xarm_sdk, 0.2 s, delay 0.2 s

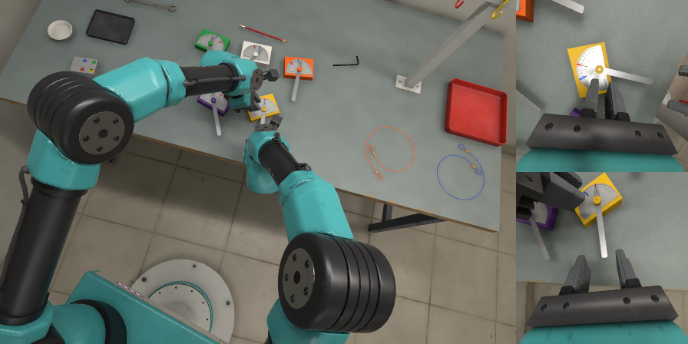R 665 4 72, 61 26 -75, 39 -92 -1, 43. L 763 81 72, 23 -45 -86, -90 -44 -1, 14. Camera 342 -56 907, 28 3 -96, 46 -88 11
right.set_servo_cartesian([665.4, 3.9, 72.4, -179.5, -41.8, 22.5])
right.set_gripper_position(387)
left.set_servo_cartesian([763.1, 81.4, 71.8, -179.6, -30.2, -64.1])
left.set_gripper_position(129)

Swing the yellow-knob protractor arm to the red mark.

right.set_servo_cartesian([659.7, -2.5, 77.9, -179.4, -41.7, 22.5])
right.set_gripper_position(748)
left.set_servo_cartesian([757.1, 87.8, 77.9, -179.6, -30.2, -64.1])
left.set_gripper_position(491)
